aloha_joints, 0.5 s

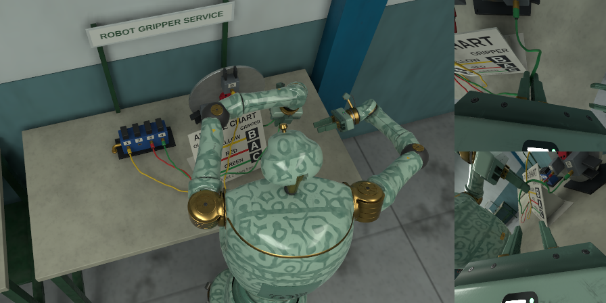R joints 75 55 -86 74 -44 94 -103, 482 -212 183, -20 96 -18, 86 8 -51, 36. L joints 107 -3 -95 77 128 -114 119, 486 -52 216, 14 14 -98, 6 -99 -13, 5. Torso joints 325. Base. Camera -507 252 1647, 52 -6 -85, -7 -100 3
[1.860, -0.053, -1.659, 1.336, 2.241, -1.993, 2.082, 0.05, 1.317, 0.958, -1.505, 1.296, -0.775, 1.648, -1.799, 0.32, 0.325, 0.000, 0.000, 0.000]

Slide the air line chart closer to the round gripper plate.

[1.722, -0.004, -1.808, 1.733, 1.853, -1.942, 2.154, 0.00, 1.317, 0.957, -1.505, 1.296, -0.775, 1.647, -1.799, 0.32, 0.325, 0.000, 0.000, 0.000]
